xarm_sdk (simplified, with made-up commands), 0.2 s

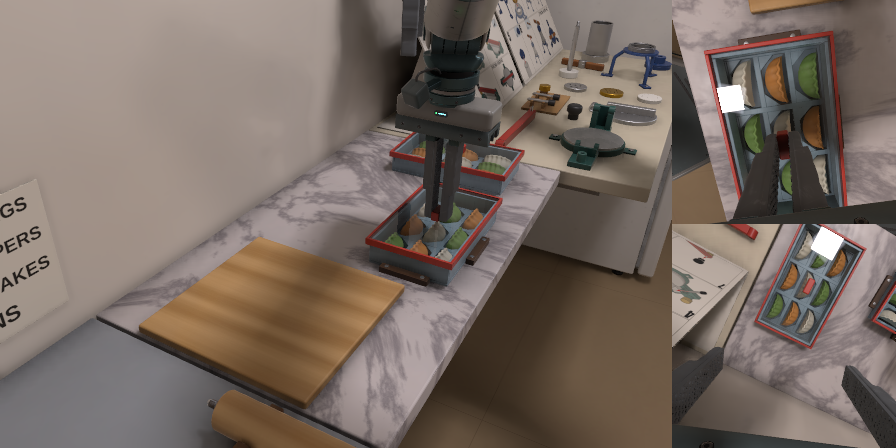R 611 -409 225, 0 0 -100, 0 100 0, 128. L 537 -125 54, 0 -2 -100, 94 -34 0, 11. Camera 533 654 473, 17 -85 -50, -98 -19 0
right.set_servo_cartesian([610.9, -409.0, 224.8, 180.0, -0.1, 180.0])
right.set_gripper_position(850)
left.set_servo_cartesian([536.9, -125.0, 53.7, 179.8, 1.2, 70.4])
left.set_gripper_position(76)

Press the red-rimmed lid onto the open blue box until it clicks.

right.set_servo_cartesian([610.6, -408.8, 225.0, 180.0, -0.1, 180.0])
left.set_servo_cartesian([536.3, -124.0, 44.3, 180.1, 1.3, 70.4])
left.set_gripper_position(49)
